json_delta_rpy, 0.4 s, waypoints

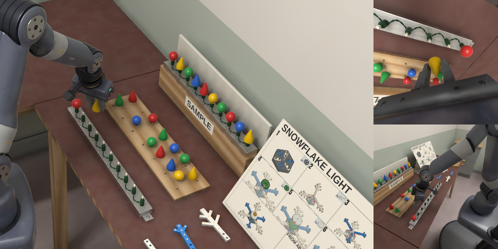R 413 307 892, 20 22 -95, -74 68 0, 27. Camera 72 -1093 2113, 31 68 -66, 94 -32 11

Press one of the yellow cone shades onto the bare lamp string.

{"arm": {"position": {"x": -36.1, "y": 19.2, "z": -6.9}, "rotation": {"roll": 0.3, "pitch": 0.3, "yaw": 7.6}, "grip": 0.00}}
